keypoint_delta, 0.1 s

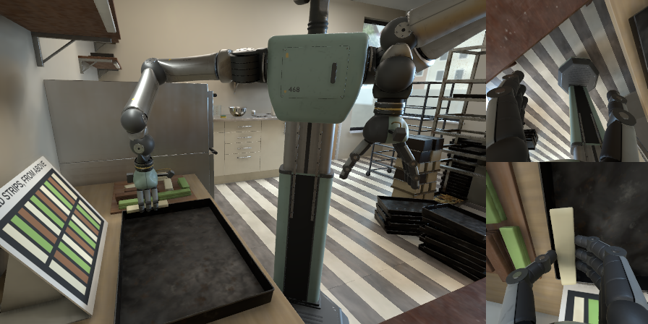R -337 404 849, -7 98 18, 41 19 -89, 28, tips 0 -25 145, 23 20 147, 0 20 146, -23 21 146. L 329 196 587, 0 100 0, -96 0 27, 126, tips 0 76 145, 23 -74 147, 0 -74 147, -23 -74 147. Base. Camera 472, 0 27 96, 100 -2 0

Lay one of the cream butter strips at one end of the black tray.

R507519486506501490493496516t500504499i500498500m500498499r500498499 L500500500 B500500500
